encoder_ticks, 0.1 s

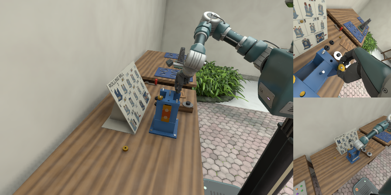R joints 114 27 -117 118 -90 102 -18, 447 -113 983, 2 0 -100, 22 -98 1, 16, tips 15 33 123, 23 64 125, 4 65 125, -10 41 56, -21 42 51. Torso joints 684. Base. Camera 473 690 1362, 15 -86 -49, -97 -22 8
3344,2352,711,3387,1023,3207,1847,16,15,33,123,23,64,125,4,65,125,-10,41,56,-21,42,51,684,0,0,2048

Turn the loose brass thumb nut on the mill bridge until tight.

3352,2311,680,3260,1217,3218,2044,1,20,65,108,21,47,118,5,46,116,-11,42,56,-21,42,51,683,0,0,2048
